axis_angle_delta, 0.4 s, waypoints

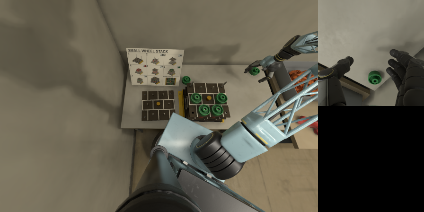R 808 -226 122, -1 1 -100, 49 87 1, 100, tips 0 -63 176, 30 60 178, 0 61 178, -30 60 178. Base. Camera -12 227 868, 29 15 -94, 45 -89 0

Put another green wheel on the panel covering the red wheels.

position: 14.8 -5.2 -4.6; rotation: -0.21 -0.77 -0.60 0.8; thumb: 0.0 -0.1 0.0; index: 0.0 0.0 0.0; middle: 0.0 0.0 0.0; ring: 0.0 0.0 0.0
base: 0.0 0.0 0.0
